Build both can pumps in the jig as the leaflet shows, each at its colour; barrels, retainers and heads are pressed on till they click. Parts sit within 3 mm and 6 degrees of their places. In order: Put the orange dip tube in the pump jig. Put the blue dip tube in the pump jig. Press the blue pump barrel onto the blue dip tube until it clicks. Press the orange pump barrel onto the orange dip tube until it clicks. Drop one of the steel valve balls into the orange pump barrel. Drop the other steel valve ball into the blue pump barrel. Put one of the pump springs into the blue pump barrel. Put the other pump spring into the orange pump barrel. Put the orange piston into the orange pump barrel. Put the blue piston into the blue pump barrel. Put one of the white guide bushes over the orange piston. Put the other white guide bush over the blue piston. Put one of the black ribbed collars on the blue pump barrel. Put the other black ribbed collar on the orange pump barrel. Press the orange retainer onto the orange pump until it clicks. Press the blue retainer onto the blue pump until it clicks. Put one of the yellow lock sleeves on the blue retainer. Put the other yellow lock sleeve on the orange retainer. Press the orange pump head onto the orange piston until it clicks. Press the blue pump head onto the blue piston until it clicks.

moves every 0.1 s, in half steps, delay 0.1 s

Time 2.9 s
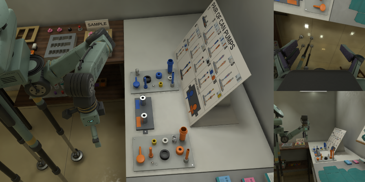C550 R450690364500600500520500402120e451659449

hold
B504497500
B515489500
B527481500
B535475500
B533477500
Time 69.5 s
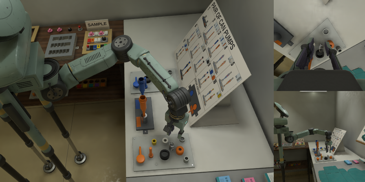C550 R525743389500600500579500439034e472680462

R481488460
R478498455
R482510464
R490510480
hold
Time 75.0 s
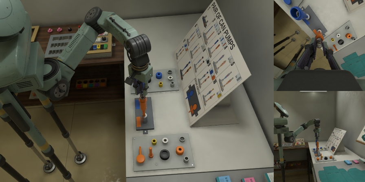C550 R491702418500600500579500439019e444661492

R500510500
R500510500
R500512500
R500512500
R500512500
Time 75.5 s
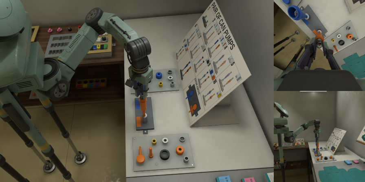C550 R491706418500600500579500439019e444663493

R500510500e496498502
R500510500
R500510500
R500512500
hold
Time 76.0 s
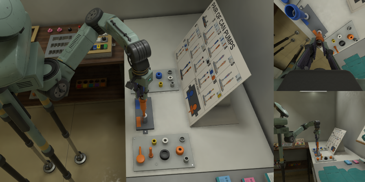C550 R491709418500600500579500439019e444664493

hold
hold
R500500500500500500512
hold
hold
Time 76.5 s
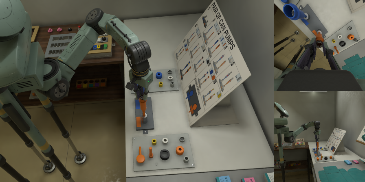C550 R491709418500600500579500439021e444664493

R500498500
hold
R500500500
hold
hold
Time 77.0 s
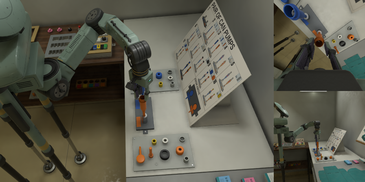C550 R491709418500600500579500439031e444664493

R500494500
R501478497
R501468493
R502472481
R503482465
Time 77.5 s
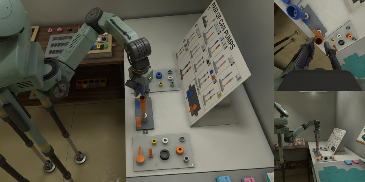C550 R491704417500600500579500439031e444662492

R506502448e535502467
R509520437e552524461
R510536426
R510548420
R509554418
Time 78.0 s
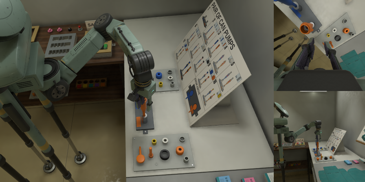C550 R493709400499600500579501439031e455664482

R510558421
R511560423
R510562424e537520444
R509564431e532520447
R506562444
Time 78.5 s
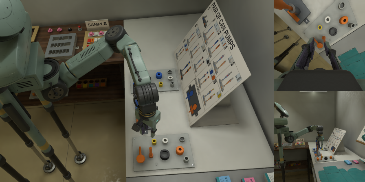C550 R496725379499600501579501439031e467669466

R504556462
R504540480
R501518493
hold
R500500500
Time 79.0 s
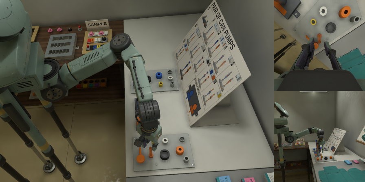C550 R497736371500600500579500439031e472675458

hold
R501508502500500500497
R501528502
R502546499
R501550497e505518502
R500542500
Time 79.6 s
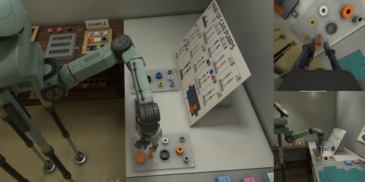C550 R497741372500600500579500439028e473678459

R500522500
hold
hold
R500498500499500498479
hold
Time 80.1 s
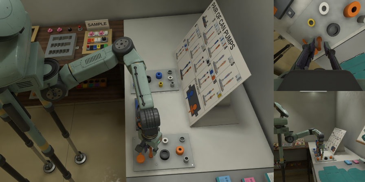C550 R497747371500600500579500439028e474680458

R500500500500500500500
R500500500
hold
hold
hold
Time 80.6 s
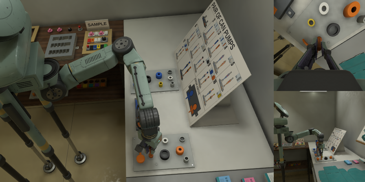C550 R497747371500600500579500439010e474680459

hold
hold
R501486502
R500464504
R498444514
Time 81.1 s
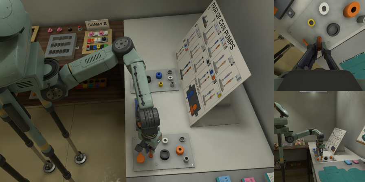C550 R497746372500600500579500439009e473679459

R495430527e480464523
R494422543e474458533
R494418552e469462542
R493420559e467466545
R492424562e464470544
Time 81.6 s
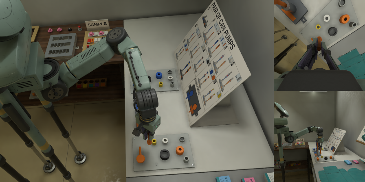C550 R496727380501600500579499439009e468670466

R491426564e464474544
R492426566e461474544
R491428569e460476542
R492430571e459480540
R491436569e460484537
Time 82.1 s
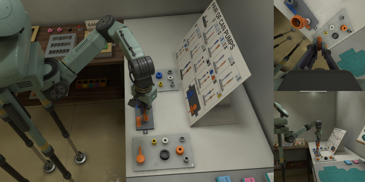C550 R494706398501600499579499439009e457663479

R491444569e462488536
R493458563e467492532
R494478552
R496504533
R498522519
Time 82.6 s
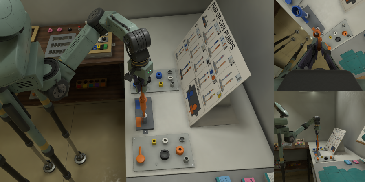C550 R491693415500600499579499439009e447661489

R500520509
R501508502
hold
hold
hold
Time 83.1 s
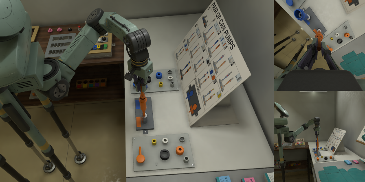C550 R491696418500600500579500439009e446663491

R500502500
hold
R498506501
R498510501
R500512500
R502510499
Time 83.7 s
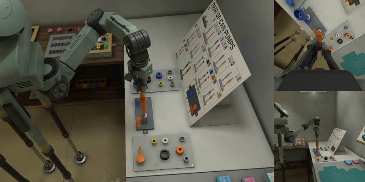C550 R491697418500600500579500439009e446663491

R500510500
R500512500
R500512500
R500512500
R500512500
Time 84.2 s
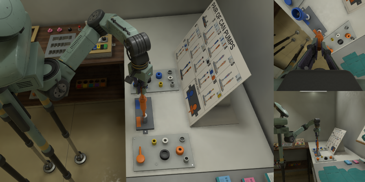C550 R491700418500600500579500439009e446665492

R500510500
R500510500
R500510500
R500510500
R500508500
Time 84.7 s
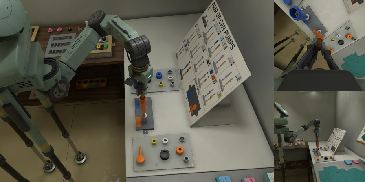C550 R491703418500600500579500439009e446666493

hold
hold
R500500500500500500519
hold
hold
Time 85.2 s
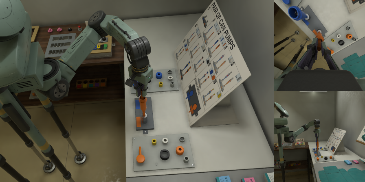C550 R491704418500600500579500439011e446667493

hold
hold
hold
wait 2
R500492500
R500472500
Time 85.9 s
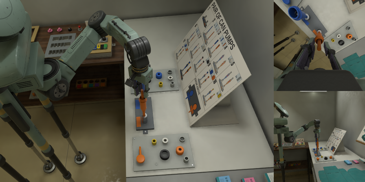C550 R491704418500600500579500439028e446667493

R500452500e495474489
R500446504e491470491
R500452513
R501470529
R503490547
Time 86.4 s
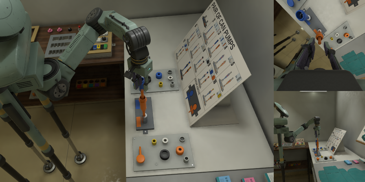C550 R491693419500600500579500439028e445662491

R505512569
R506528584
R506542589e452528548
R505550591e436512547
R504556594e437518544
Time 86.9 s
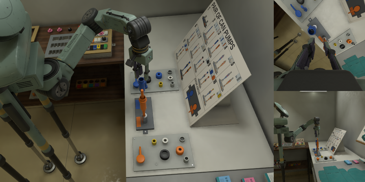C550 R492697438500600500579500439028e436668501

R505558591e445526538
R506566589e442516533
R504566581e451518526
R503568574e461534526
R504572563e471542523
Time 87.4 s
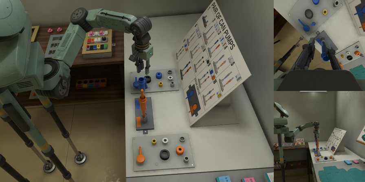C550 R493714462500600500579500439028e420673511

R503570547e480540519
R501566535e485536514
R500562522e489530510
R501548511
R499522503
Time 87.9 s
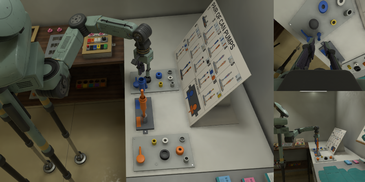C550 R494733475500600500579500439028e414684516

R500504500
hold
hold
R500524500
R500548500
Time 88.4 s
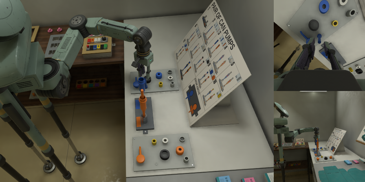C550 R494736475500600500579500439028e414685517

R500552500
R500544500
R500526500
hold
hold
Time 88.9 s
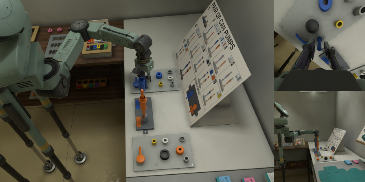C550 R494747475500600500579500439028e414691517

hold
R500500500500500500479
hold
hold
hold
hold
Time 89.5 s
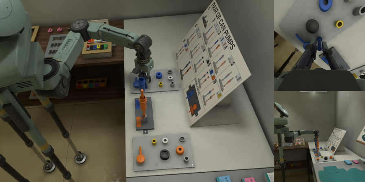C550 R494747475500600500579500439012e414692517

hold
hold
hold
R500486500
R502464499e501476497
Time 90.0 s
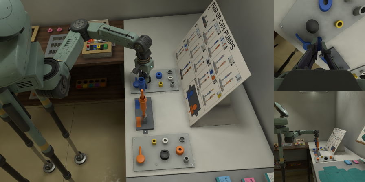C550 R494747475500600500579500439009e414692517

R501436497e502462495
R499412494e505454491
R497400490e505450488
R497396486e508446485
R498400479e512448483
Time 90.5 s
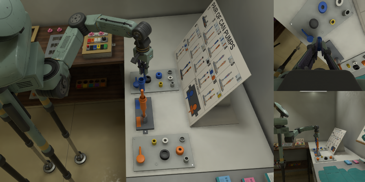C550 R493722473500600500579500439009e415679515

R497410470e515452481
R494422465e515458481
R494432461e517462480
R494442452e518462478
R492448442
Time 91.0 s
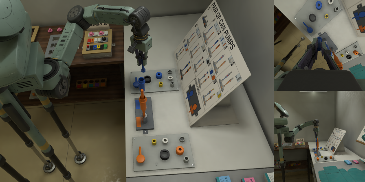C550 R492703464500600500579500439009e418669511

R492454433
R492464428
R492482437
R493506459
R497516479
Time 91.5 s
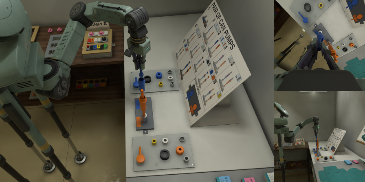C550 R490694447500600500579500439009e425661504

hold
hold
hold
R501502502
hold
R500506500
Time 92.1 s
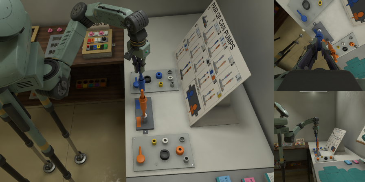C550 R490696446500600500579500439009e426661504

R500508500e496498502
R500510500e496498502
R500512500
R500512500
R500510500
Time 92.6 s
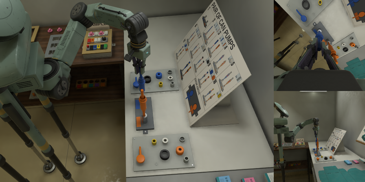C550 R490698446500600500579500439009e425661504

R500510500
R500512500
R500512500
R500512500
R500512500
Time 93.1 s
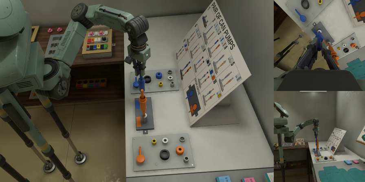C550 R490702446500600500579500439009e425663505

R500510500
R500510500
R500508500
hold
hold
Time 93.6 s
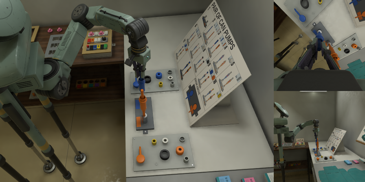C550 R490704446500600500579500439009e426664505

R500500500
hold
hold
R500500500500500500533
hold
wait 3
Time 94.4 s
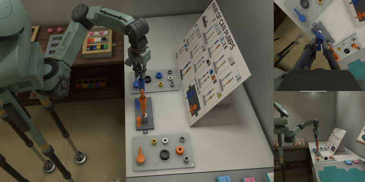C550 R490704446500600500579500439025e426664506

hold
hold
hold
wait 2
R500486500
R500462500
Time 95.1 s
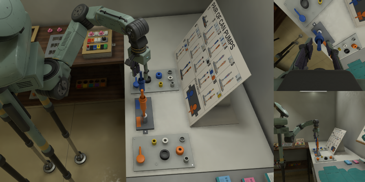C550 R490704446500600500579500439042e426664506

R501446497
R501444493500502500500e502468481
R507450483500504500500
R513464467500504500500
R524480448500504500500
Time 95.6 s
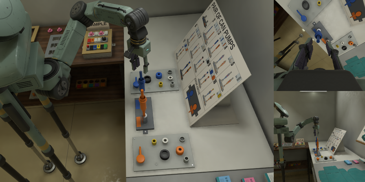C550 R491691443500600500578500437042e428657500

R531492431500506500500
R535502416500510500500
R538510406500510500500e581512443
R540518405500510500500e582520440
R536524415500510500500
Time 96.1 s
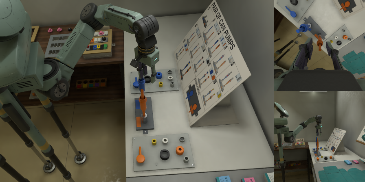C550 R499690424500600500574500432042e443656489

R531528427499510498500
R526532436499510498500
R525540441499508498500
R522548449499508498500
R520554455499508498500e527520473
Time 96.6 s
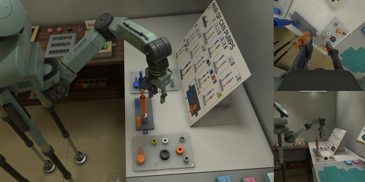C550 R508698404499600500567501426042e458661475

R519560457499508498500e526522476
R517566463499508498500e526528481
R513574467498510501500e524534486
R510578475498510501500
R510582480499508498500
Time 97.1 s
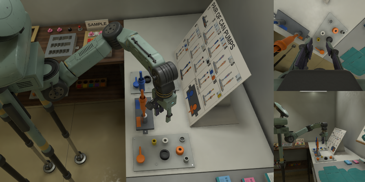C550 R512716393499600500561500421042e465668469

R506592481499508498500
R505598487500510500500e515544499
R504590494500508500500e511536499
R501570497
R499544498499502498500
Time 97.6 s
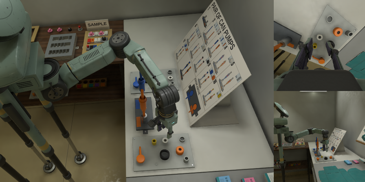C550 R514740389500600500554500416042e470680467

hold
R500502500
hold
hold
Re497482499
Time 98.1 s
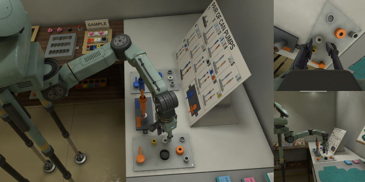C550 R514746389500600500553500415042e471683468

Re491452491
Re488434484
Re486430480
Re484434477
Re483436475
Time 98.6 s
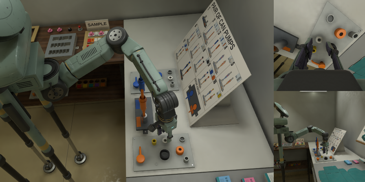C550 R514746388500600500553500415042e467667464

Re481440471
Re482444469
hold
Re496486491
hold
